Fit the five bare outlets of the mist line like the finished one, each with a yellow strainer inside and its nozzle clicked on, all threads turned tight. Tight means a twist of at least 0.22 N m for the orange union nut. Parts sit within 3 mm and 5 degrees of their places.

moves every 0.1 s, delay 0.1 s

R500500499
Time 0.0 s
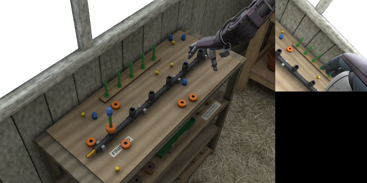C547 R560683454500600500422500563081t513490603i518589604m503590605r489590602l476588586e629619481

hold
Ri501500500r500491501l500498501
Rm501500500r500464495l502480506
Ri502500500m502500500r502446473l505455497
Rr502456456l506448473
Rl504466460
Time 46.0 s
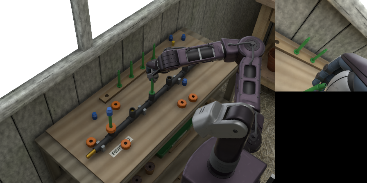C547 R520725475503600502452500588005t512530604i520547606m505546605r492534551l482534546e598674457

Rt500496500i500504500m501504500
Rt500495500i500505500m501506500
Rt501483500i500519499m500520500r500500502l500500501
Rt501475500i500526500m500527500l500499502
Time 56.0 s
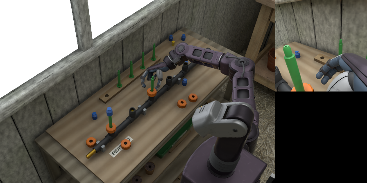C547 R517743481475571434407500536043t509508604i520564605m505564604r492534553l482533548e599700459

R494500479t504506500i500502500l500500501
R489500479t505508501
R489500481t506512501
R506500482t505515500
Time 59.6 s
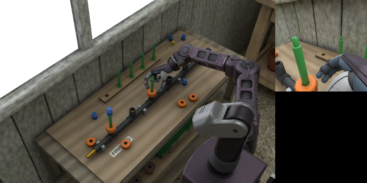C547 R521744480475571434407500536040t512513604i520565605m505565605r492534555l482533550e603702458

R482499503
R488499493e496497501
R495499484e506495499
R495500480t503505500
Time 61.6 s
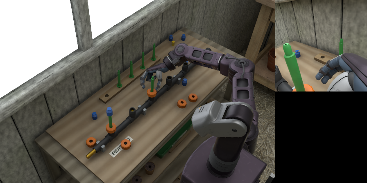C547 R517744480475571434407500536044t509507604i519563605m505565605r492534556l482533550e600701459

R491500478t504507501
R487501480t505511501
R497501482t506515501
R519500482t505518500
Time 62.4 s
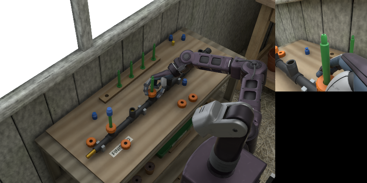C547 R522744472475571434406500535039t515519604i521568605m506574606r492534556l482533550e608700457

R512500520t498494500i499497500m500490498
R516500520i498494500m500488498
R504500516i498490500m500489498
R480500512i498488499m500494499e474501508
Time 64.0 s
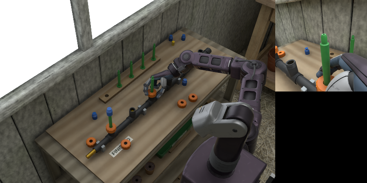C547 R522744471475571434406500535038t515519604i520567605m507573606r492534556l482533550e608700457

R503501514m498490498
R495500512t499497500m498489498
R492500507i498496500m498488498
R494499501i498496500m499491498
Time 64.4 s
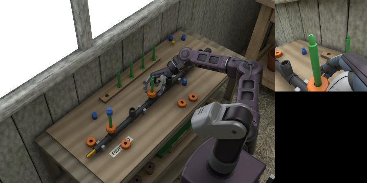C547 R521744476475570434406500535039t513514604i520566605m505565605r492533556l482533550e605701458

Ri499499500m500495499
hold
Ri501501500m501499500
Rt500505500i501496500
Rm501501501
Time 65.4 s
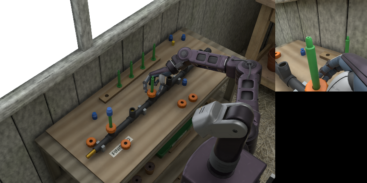C547 R520744475475571434407500536033t512516604i520562605m505562605r492533555l482533549e605701458

Rt503529491l500500498
Rt504529491i498485497m499486496r500500498l500500498
Rr500500498
R499499499500502500500r500500498l500500498
R500500499500508500500
R501500498501515500500t504530490r500500498l500501498
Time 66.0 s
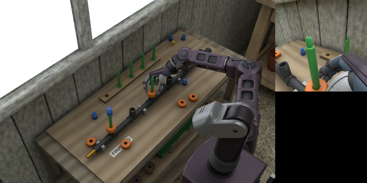C547 R520744476474571434407500537032t512517604i520561605m505561605r492533551l482533546e606701457

R502500498501519500500
R502500498500520500500
R501501498500520500500i499485496r500501498l500501498
R501501498500519500500
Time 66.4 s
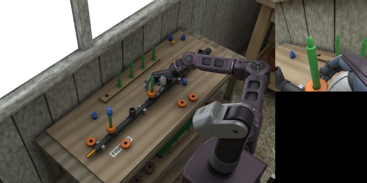C547 R520744475459571442419500558032t510517604i520561606m505562606r492533549l482534544e614699454

R501500500500513500500t507529490
hold
R500500501m499484494r499501499
hold
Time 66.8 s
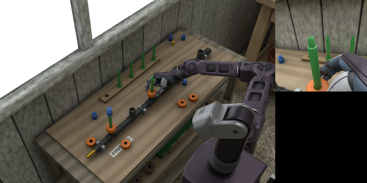C547 R520744475452571449428501569031t510518604i521561606m505563606r492535547l482535543e617698453

Rt509528491
R501500501500505500500
R502501500500512500500
R502500500501517500500
R502500499500519500500
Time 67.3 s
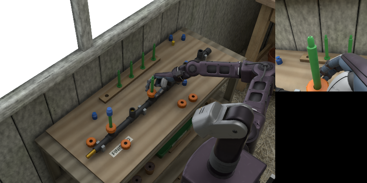C547 R520744475447571453434500575031t511518604i521561606m505563606r491535547l482535543e619698452

R502500500500515500500
R502500501t509528491r500501500
R502500502500504500500
hold
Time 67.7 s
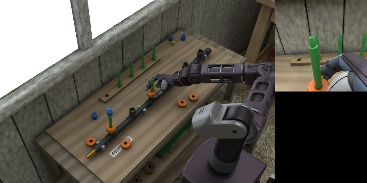C547 R520744474441571462446500584031t510518604i521560606m505563606r491535547l482535543e621697451

Rt511528490i496485495
Rt509521494i497489497m499487495
Rt503507499i499496499m500495499
Rt500499500i501501500m500501500
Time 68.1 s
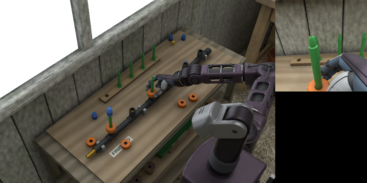C547 R520744474440570462446500584031t511518604i520561606m505563606r491536547l482535543e621697451

Rt500497500i501503500m500503500
Rt500496500i500505500m500505500
Rt501493500i499506499m500506499r500500501l500499503
Rt502495500m500502499r500498505
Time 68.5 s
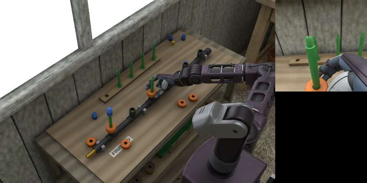C547 R521744475440570462447500585039t510514604i521565606m506567606r491536547l482535543e621697451

Rt502497500i499502500r500499504l500498505
Rt501500500l500499502
Rr500500502l500500501
R501499500l501500501
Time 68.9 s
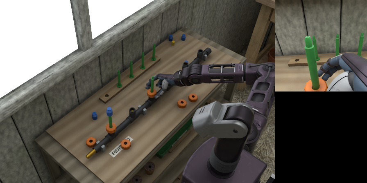C547 R521744475440571462447500585046t512510604i520568605m506568605r491534551l481533547e621697451

R509494505i500499500r500500502
R518487513501498499500r500500502
R518476519503493496500l500500501
R510468521505488493500r500500502l500500501
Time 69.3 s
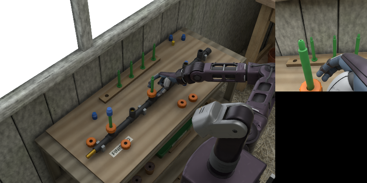C547 R525741479441572462446500584045t512511604i520568605m506568605r491534554l482533548e624697449

R498463522506485492500l500500501
R488463522507483492500l500500501
R475471517508483492500
R463483508509483492500
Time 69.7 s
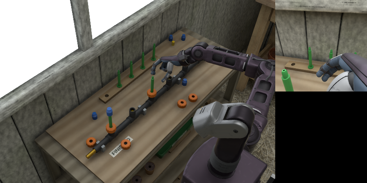C547 R525728488457580458430500571045t512511604i520567605m506568605r491534555l482533549e614694454

R455495498509484493500l501500501e452483517
R453502490509484493500
R455506485510484494500
R457510480510484494500
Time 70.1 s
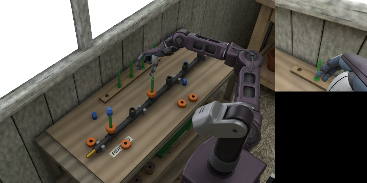C547 R508726487475588460416500554045t512511604i520567605m506568605r491534555l482533550e595689460

R458512478510484495500
R459512476511484496500
R460513473511483497500e462497501
R462513472511483497500
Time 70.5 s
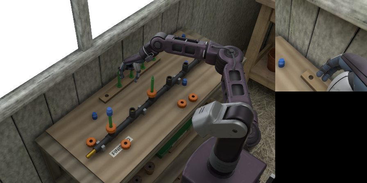C547 R492731479489594469406500533045t512511604i520567605m506568605r491534555l482533550e579688462

R463514472511484497500
R463516471511484498500
R464516471511484499500
R465518470512483500500
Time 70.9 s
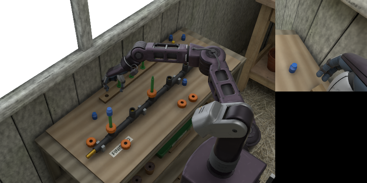C547 R478737469498598482401500512045t512511604i520567605m506568605r491534555l482533550e565689460

R466520471512483500500
R468522473511484501500e466508490
R473522479508488501500
R479520485505492501500
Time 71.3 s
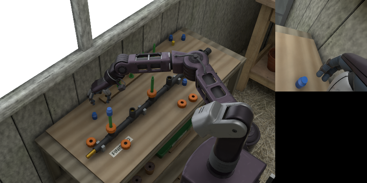C547 R465746458501600497401500489045t512511604i520567605m506568605r491534555l482533550e551692456

R488512492
hold
R500499498501500500500
hold
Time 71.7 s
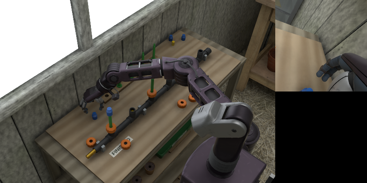C547 R460750456500600499401500484045t512511604i520567605m506568605r491534555l482533550e548695455

hold
hold
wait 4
R500507498t500505500i500495500m500495500
R500515498500500501500
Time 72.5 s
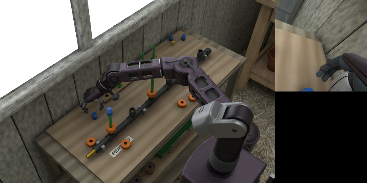C547 R461750456500600500401500484045t512511604i520567605m506568605r491534555l482533550e548695455

R501519498i500495500m500495500
R501516499t500504500i500494500m500495500
R500509499i500495500m500495500
Rt500503500i500494500m500495500
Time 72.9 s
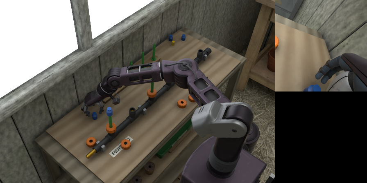C547 R461757456499600500401499484032t512516604i520560605m506561605r491534555l482533550e548699455

Rt500503500i500494500m500495500
Rt500504500i500494500m500495500
Ri500494500m500495500
Rt500504500i500494500m500495500
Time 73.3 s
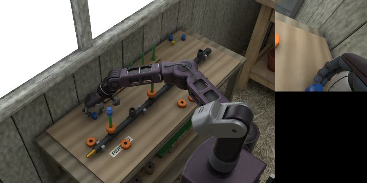C547 R461757456499600500401499484022t512520604i520553606m506555605r491534555l482533550e548699455

Rt500504500i500494500m500495500
Rt500504500i500494500m500495500
Rt500504500i499494500m500495500
Rt500504500i499494499m500495500
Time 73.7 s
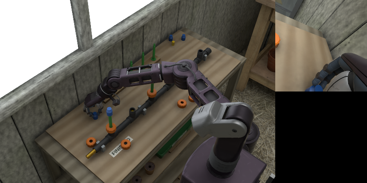C547 R461757456499600500401499484012t513524604i521547606m506549605r491534555l482533550e548699455

Rt500502500i499497499m500499499
Rt501507498i499497498m499497498r500500499l500500499
Rt502513496i499496498m499495497r500500497l500500498
R501498499t502514496i499495498m499494497
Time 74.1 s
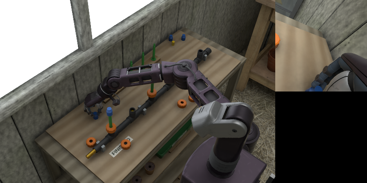C547 R461757456499600500401499484009t512525604i520544605m505549605r491534555l482533550e548699455

R504488500t501513496i499494498m500492496l501500498
R510476502r500500498l501500498
R522465505m500491496r500500498
R534460509500501500500r500500498l500500498e536473512
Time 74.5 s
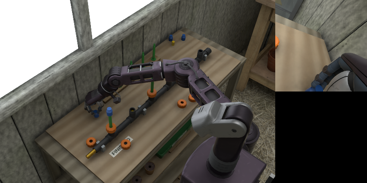C547 R463751457499600500401499484007t512526604i520543605m506549606r492534552l483533547e553694457

R542460511501504501500
R544460511501507502500m498490495r500500498l500500498
R544461511502511503500
R545461512502514503500i498493497m499492496r500501498l500501498
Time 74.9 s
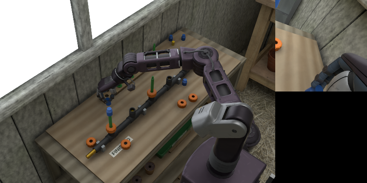C547 R479736461497600502400497491007t512527604i520543605m505549606r492534550l482533545e572685461

R546462512503515503500
R545463512503515503500
R545464512503513503500r500501499l500501499
R546464512503511503500e547494491
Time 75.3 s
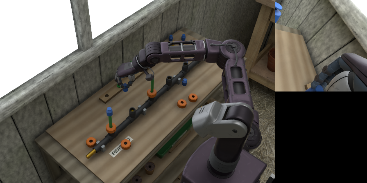C547 R496721467493600507401492511006t512527604i521542605m505549606r492535548l482534543e592680460

R546467512502507501500
R544472512
R537483511
R527493508
